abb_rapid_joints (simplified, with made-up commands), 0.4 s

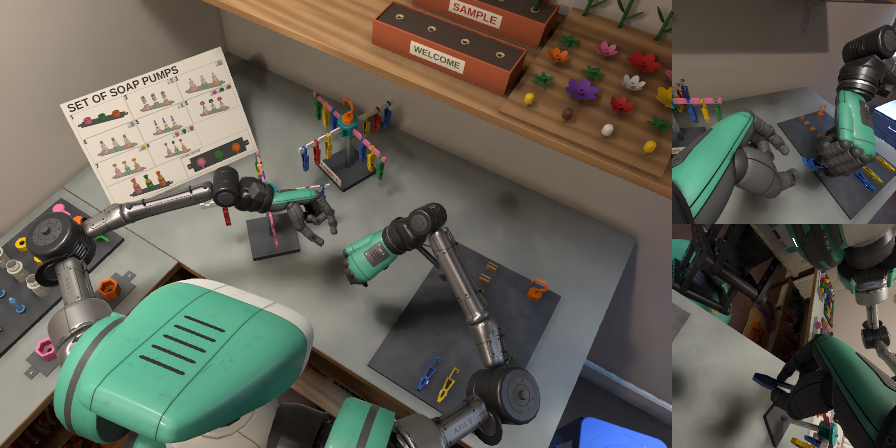R joints 77 42 -47 103 113 -96 -97, 457 -82 190, 29 36 -89, -85 52 -7, 3, tips 15 33 124, 16 59 125, 7 45 63, -10 42 56, -22 42 51. L joints 97 55 -75 115 103 -42 43, 484 -2 249, -26 -66 -70, -89 45 -10, 10, tips 15 -29 125, 15 -65 126, 6 -43 74, -10 -40 66, -21 -39 60. Torso joints 179. Base. Camera -103 -246 1181, 54 20 -82, 35 -94 0
T_ROB_R: MoveAbsJ [76.8,42.3,-47.2,103.1,113.1,-95.9,-97.2], v10, fine, tool0;
T_ROB_R: g_MoveTo 3.4;
T_ROB_R: Set_thumb [15.2,33.3,124.2];
T_ROB_R: Set_index [16.0,58.8,125.3];
T_ROB_R: Set_middle [6.9,44.5,63.0];
T_ROB_R: Set_ring [-10.4,42.3,56.1];
T_ROB_R: Set_little [-22.0,41.6,50.8];
T_ROB_L: MoveAbsJ [97.4,55.4,-75.2,115.2,102.7,-42.0,42.7], v10, fine, tool0;
T_ROB_L: g_MoveTo 10.1;
T_ROB_L: Set_thumb [15.2,-28.9,124.8];
T_ROB_L: Set_index [15.3,-64.8,125.8];
T_ROB_L: Set_middle [6.2,-43.3,74.1];
T_ROB_L: Set_ring [-9.7,-40.4,66.0];
T_ROB_L: Set_little [-21.3,-39.3,59.7];
Set_torso [179.1];
Set_base [0.0,0.0,0.0];

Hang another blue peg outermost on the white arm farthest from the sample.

T_ROB_R: MoveAbsJ [77.9,39.5,-47.4,102.3,112.4,-96.4,-100.2], v50, fine, tool0;
T_ROB_R: g_MoveTo 0.0;
T_ROB_R: Set_thumb [17.0,44.3,121.2];
T_ROB_R: Set_index [17.6,48.1,121.7];
T_ROB_R: Set_middle [6.9,44.6,63.0];
T_ROB_R: Set_ring [-10.7,42.2,56.1];
T_ROB_R: Set_little [-21.4,41.2,51.0];
T_ROB_L: MoveAbsJ [96.7,54.7,-75.6,115.3,101.7,-40.9,43.1], v30, fine, tool0;
T_ROB_L: g_MoveTo 10.4;
T_ROB_L: Set_thumb [15.3,-28.7,124.8];
T_ROB_L: Set_index [15.2,-65.1,125.7];
T_ROB_L: Set_middle [6.1,-43.6,74.4];
T_ROB_L: Set_ring [-9.8,-40.6,65.3];
T_ROB_L: Set_little [-20.6,-39.5,58.9];
Set_base [-0.1,-0.1,0.0];
